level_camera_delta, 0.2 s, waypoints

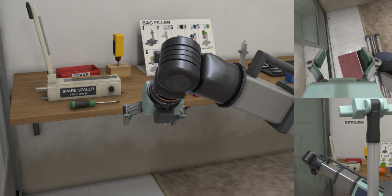R 17 325 670, -19 76 62, 98 7 20, 96. Base. Camera 1296, 1 37 93, 100 -3 0

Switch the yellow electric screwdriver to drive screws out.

hold
